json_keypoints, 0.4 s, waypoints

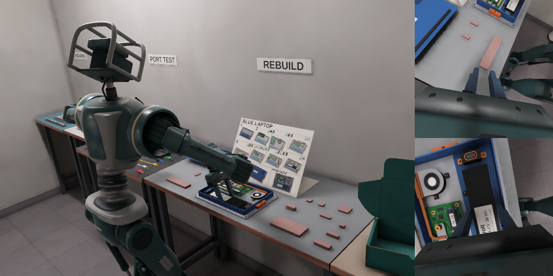R 359 -199 29, 0 -35 -94, -100 0 0, 54. L 339 236 112, 17 -61 -77, -96 -27 0, 23. Base. Camera -592 -1210 811, 62 71 -34, 72 -68 -11
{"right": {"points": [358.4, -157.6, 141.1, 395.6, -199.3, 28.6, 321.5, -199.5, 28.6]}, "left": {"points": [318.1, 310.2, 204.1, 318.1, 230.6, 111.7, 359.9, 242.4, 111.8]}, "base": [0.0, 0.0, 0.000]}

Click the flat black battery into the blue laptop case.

{"right": {"points": [358.4, -157.5, 141.1, 403.1, -199.2, 28.7, 314.1, -199.5, 28.6]}, "left": {"points": [317.9, 310.2, 203.8, 317.9, 230.5, 111.5, 359.7, 242.3, 111.5]}, "base": [0.0, -0.2, 0.000]}
